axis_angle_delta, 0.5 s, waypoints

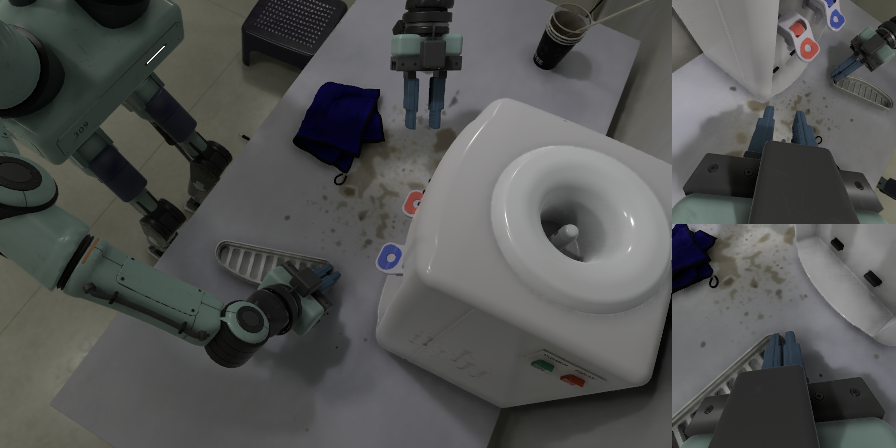R 547 -123 26, 19 74 -64, 97 -25 0, 6. L 561 123 175, 42 -60 -68, -82 -57 0, 26. Camera 637 -353 794, -15 38 -91, 86 50 7

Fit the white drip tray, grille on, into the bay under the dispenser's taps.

right position: 0.3 0.0 1.9; rotation: -0.04 -0.02 -1.00 8.3; gripper: 0.0
left position: 0.0 0.0 0.0
